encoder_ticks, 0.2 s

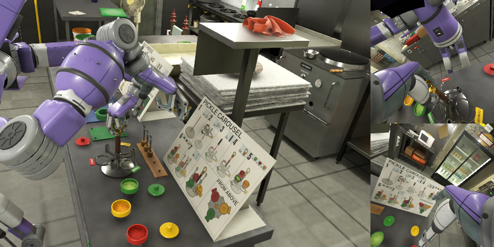R joints 123 46 -63 99 -107 99 -133, 541 -195 363, 0 0 -100, 100 0 0, 96, tips 15 -12 123, 23 106 124, 6 106 125, -10 40 66. L joints 116 28 -92 84 130 -90 -92, 435 45 165, 0 -1 -100, 85 53 -1, 13, tips 15 -32 124, 24 -61 125, 6 -59 125, -10 -43 56. Torso joints 453. Base. Camera 454 -907 748, 19 85 -49, 98 -16 11
3447,2575,1334,3176,826,3177,533,96,15,-12,123,23,106,124,6,106,125,-10,40,66,3369,2366,1005,3006,3524,1019,1005,13,15,-32,124,24,-61,125,6,-59,125,-10,-43,56,453,0,0,2048

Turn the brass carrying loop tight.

3447,2576,1335,3177,826,3177,533,96,15,-12,123,23,106,124,5,106,125,-10,40,66,3371,2377,1004,3023,3520,1038,1034,0,15,-33,123,24,-61,125,6,-59,125,-10,-42,56,453,0,0,2048
